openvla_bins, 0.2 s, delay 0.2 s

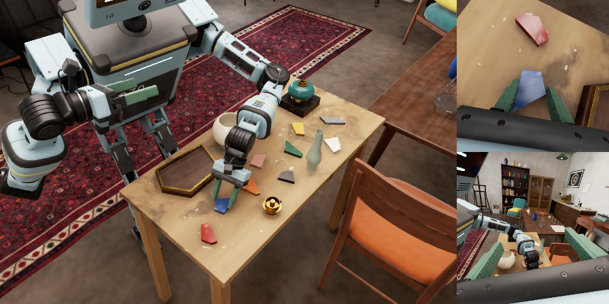R -194 -143 815, 81 -36 47, 57 28 -77, 110. L -18 154 1169, -27 92 27, -86 -36 36, 49. Base. Camera 1725, 0 -72 -70

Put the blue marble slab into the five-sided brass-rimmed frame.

128 128 128 128 128 128 255 128 119 120 128 131 131 91 128 128 128
